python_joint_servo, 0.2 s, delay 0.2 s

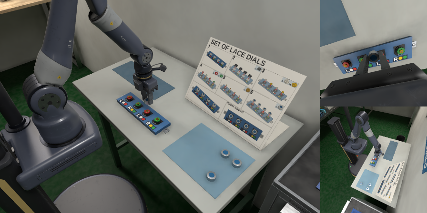R joints 5 37 109 0 34 -6, 422 -33 70, 1 0 -100, 1 -100 0, 32. Torso joints 525. Base. Camera -6 -703 710, 45 61 -65, 77 -63 -6
arm.servo_j([0.093, 0.649, 1.894, 0.004, 0.588, -0.110])
arm.gripper.move(0.032)
torso.move(0.525)
base.move(0.000, 0.000, 0.000)

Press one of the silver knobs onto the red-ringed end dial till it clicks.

arm.servo_j([-0.157, 0.632, 1.943, 0.012, 0.557, 0.133])
arm.gripper.move(0.029)
